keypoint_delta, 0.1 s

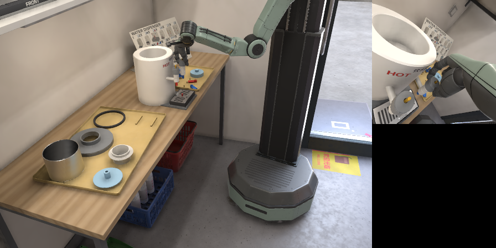R -42 667 1615, 4 99 15, -22 -14 97, 6, tips 1 39 149, 39 73 150, 8 54 83, -13 50 74. Base. Camera 1683, -2 55 83, 100 4 0

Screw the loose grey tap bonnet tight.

R500500500498499505501501494t511503499i492496498m500500500r500500500 B500500500
